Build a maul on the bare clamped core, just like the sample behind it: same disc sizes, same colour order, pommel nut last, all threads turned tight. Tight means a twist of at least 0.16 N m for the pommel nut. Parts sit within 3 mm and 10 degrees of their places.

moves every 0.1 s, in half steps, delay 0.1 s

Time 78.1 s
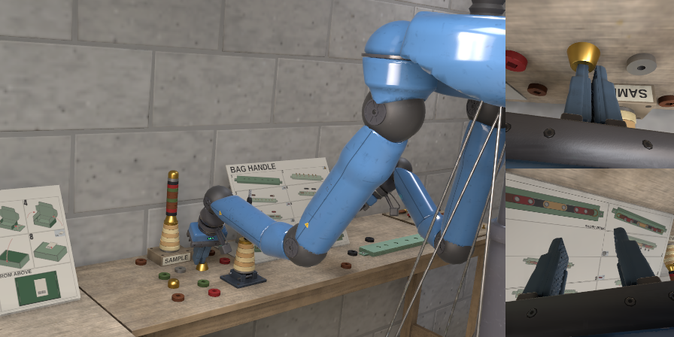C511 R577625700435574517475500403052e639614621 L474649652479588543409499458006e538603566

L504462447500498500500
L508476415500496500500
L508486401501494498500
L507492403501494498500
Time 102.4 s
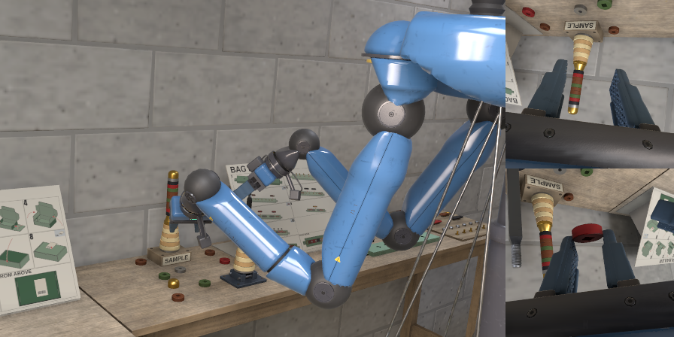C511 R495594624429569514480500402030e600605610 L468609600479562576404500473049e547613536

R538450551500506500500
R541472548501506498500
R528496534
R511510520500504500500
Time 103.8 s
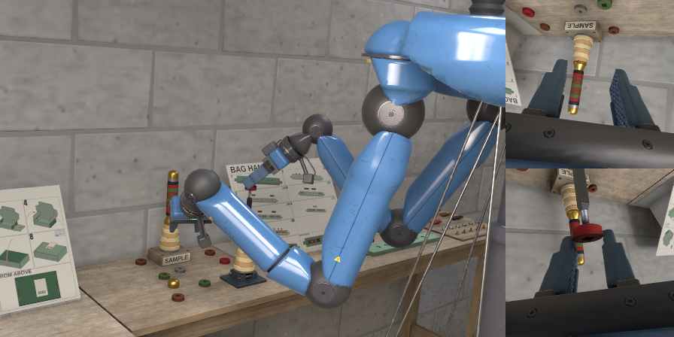C511 R504589637430569518474500403030e601605615 L468609600479562576404500473049e547613536

R500536500
R500552500
R500566500
R500580500
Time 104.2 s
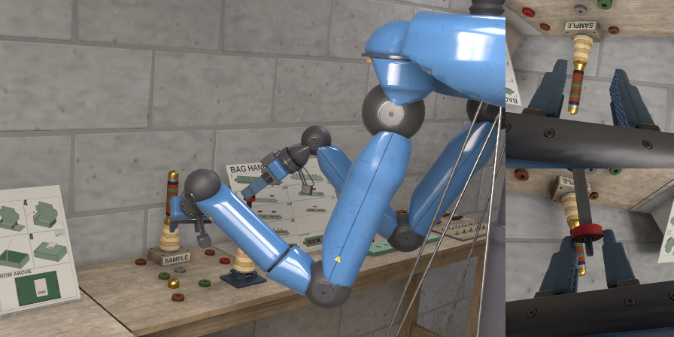C511 R504598637430569518474500403030e606607614 L468609600479562576404500473049e547613536

R500586500
R502564501
R502534501500500500513
R500512500
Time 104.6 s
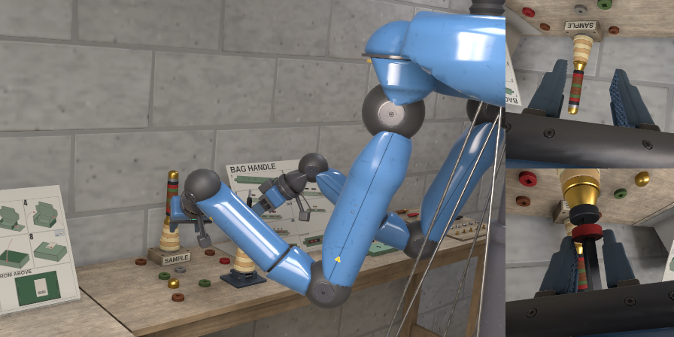C511 R504614637430569518474500403030e614611613 L468609600479562576404500473049e547613536

hold
hold
hold
hold
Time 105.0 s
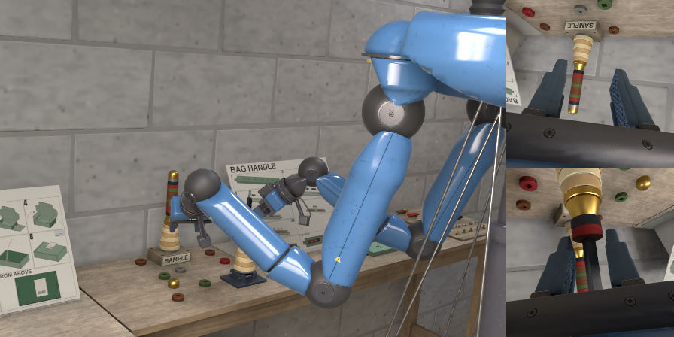C511 R504616637430569518474500403042e615611613 L468609600479562576404500473049e547613536

hold
hold
R525494500
R551494503
R573510521501500498500
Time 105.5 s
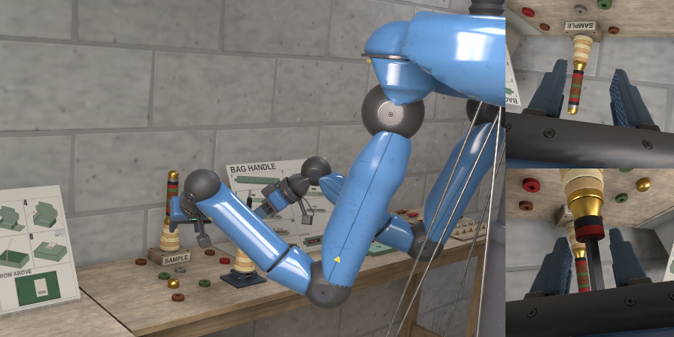C511 R507615637430569518474500403043e616611613 L468609600479562576404500473049e547613536

R584528541499500498503
R586540552499500498500
R583544553
R586542552501500496500
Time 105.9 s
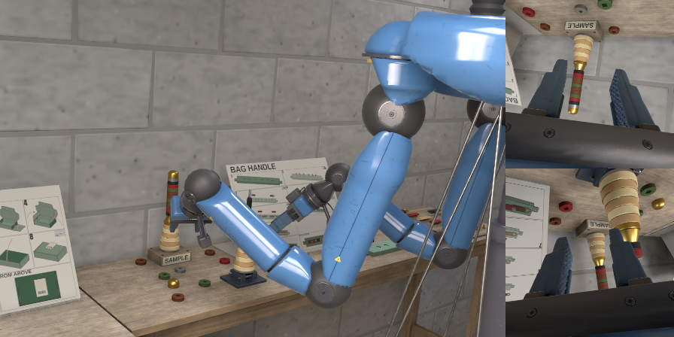C511 R525622646431571518475500403043e631615611 L468609600479562576404500473049e547613536

R589538548499500496500
R591534547
R593534545501500498500
R593530545501500496500
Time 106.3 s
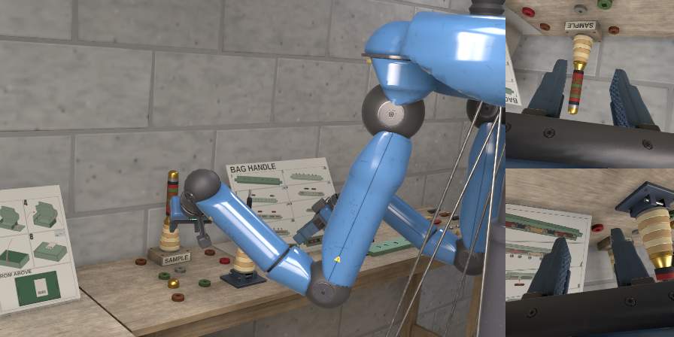C511 R545630657433572517475499403046e645616606 L468609600479562576404500473049e547613536

R594526544
R596520544499500496500
R598518545
R596520544
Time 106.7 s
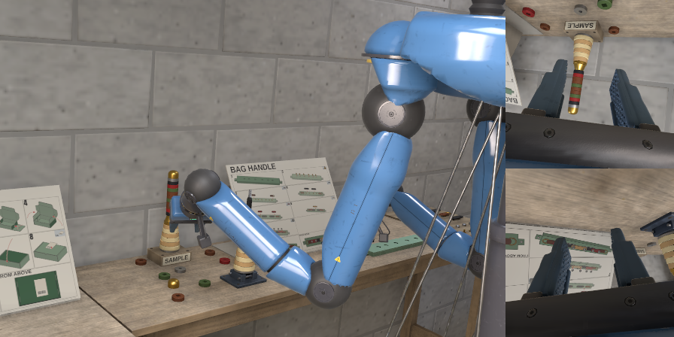C511 R566635667434573516475500403046e652615598 L468609600479562576404500473049e547613536

R591524541499502496500
R560532530
R528536520
R508524510
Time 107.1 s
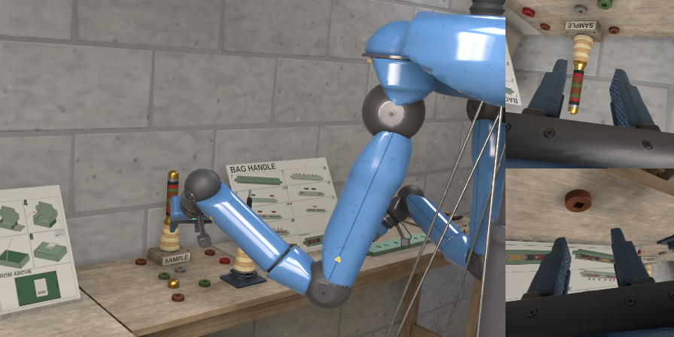C511 R582641675435574516475500403046e650614593 L468609600479562576404500473049e547613536

hold
hold
hold
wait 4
R493516504
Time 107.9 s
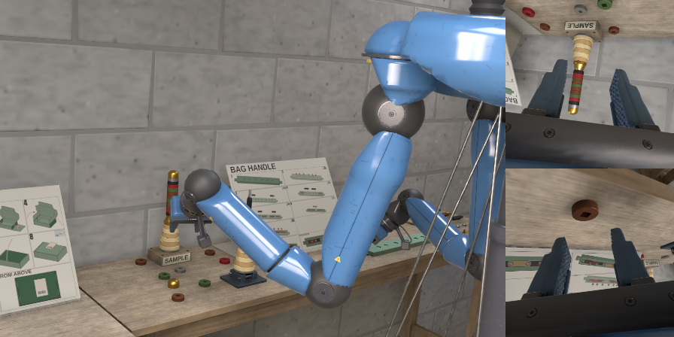C511 R582643676436575517475500403046e649614593 L468609600479562576404500473049e547613536

R486534505
R486536505
R491530504
R493520502
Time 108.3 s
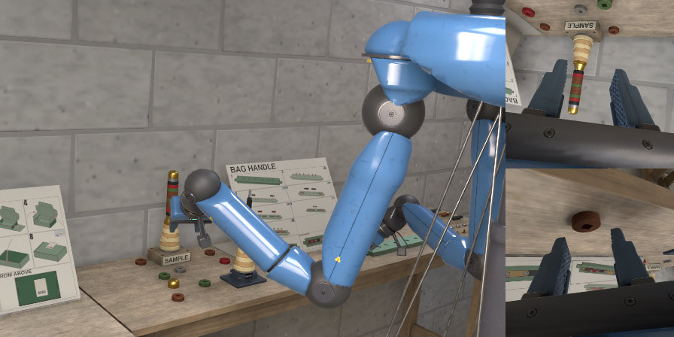C511 R580649676436575517475500403046e649615594 L468609600479562576404500473049e547613536

R496512501
hold
hold
R501500498500500500479
